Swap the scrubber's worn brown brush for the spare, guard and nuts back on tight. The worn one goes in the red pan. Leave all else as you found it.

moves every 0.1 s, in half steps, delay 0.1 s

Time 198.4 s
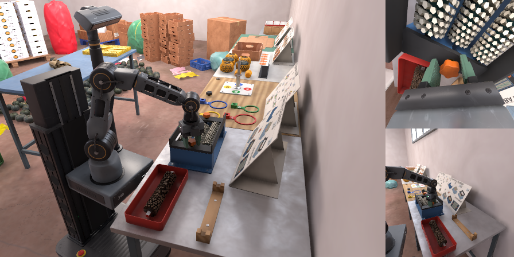C530 R499664496500600500589500546043e417588499

R500500500500398502500
R500500500502398500500
R500500500502398500500
R500500500500398500500
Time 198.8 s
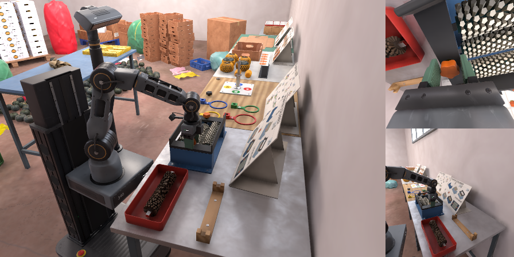C530 R499664497500600500531500595043e418588499

R500500500500396500500
R500500500500398500500
R500500500500398500500
R500500500500398500500
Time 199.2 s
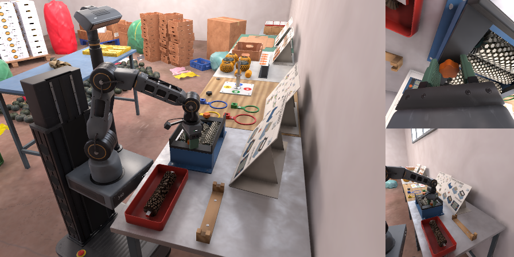C530 R499664496500600500456500590043e418588499

R500500500500398500500
R500500500502396500500
R500500500502396500500
R500500498500398500500
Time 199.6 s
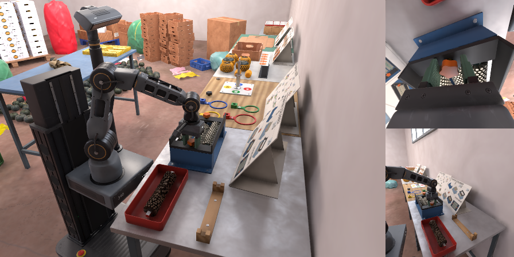C530 R499664497500600500406500533043e418588499

R500500498500400500500
R500500500500404500500
R500500500500440500500
R500500500500480500500
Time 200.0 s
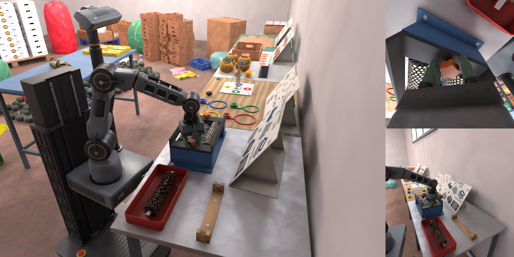C530 R499664496500600500408500460043e418588499

hold
R500498500500500500460
R500498500500500500460
R500500500500500500460
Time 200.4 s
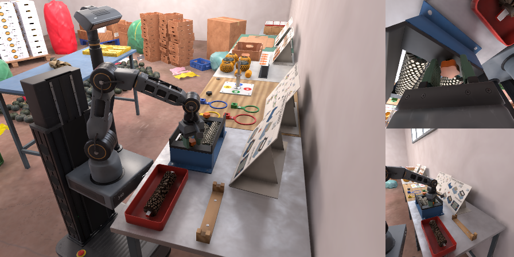C530 R499664496500600500413500451043e418588499

hold
R500500500500500500461
hold
hold
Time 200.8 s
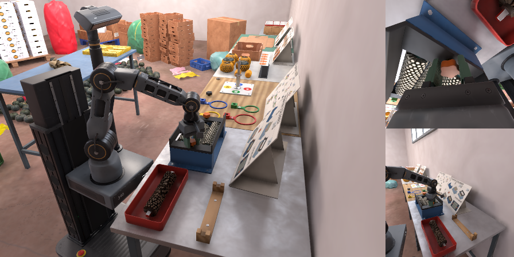C530 R499664496500600500413500451034e418588499

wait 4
R500500500500544500500
R500500500500586500500
R500500500500602500500
R500500500498602500500
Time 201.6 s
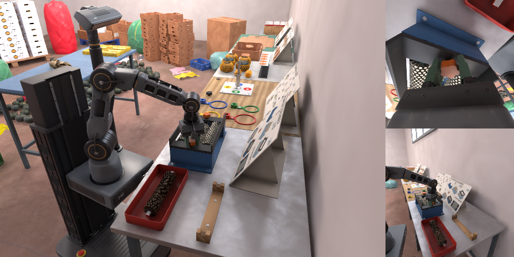C530 R499664496500600500402500481034e418588499

R498500500498604500500
R498500500500604500500
R498500500498604500500
R498500500498602500500
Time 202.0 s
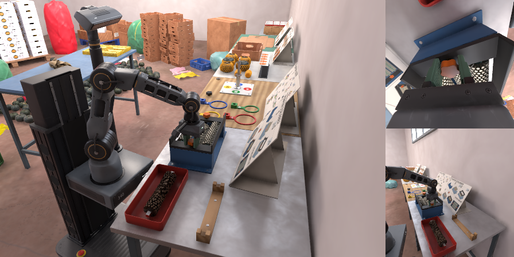C530 R499664496500600500417500555034e418588499

R498500500500602500500
R498500500498602500500
R498500500498604502500
R498500500498602500500
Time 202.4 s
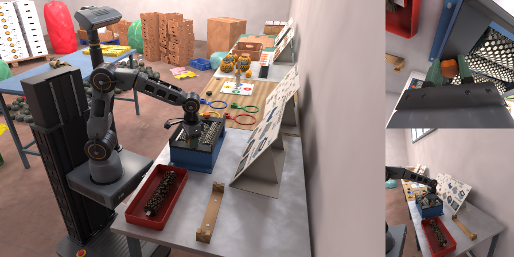C530 R499664496500600500479500598034e418588499

R498500500498602500500
R498500500498602502500
R498500500498602502500
R498500500498602502500
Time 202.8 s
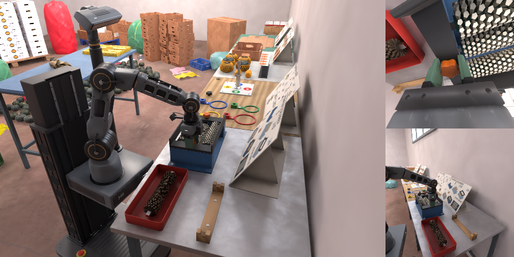C530 R499664496501600500553499585034e418588499

R498500500498602502500
R498500500498604502500
R498500502498604502500
R498500502498602502500
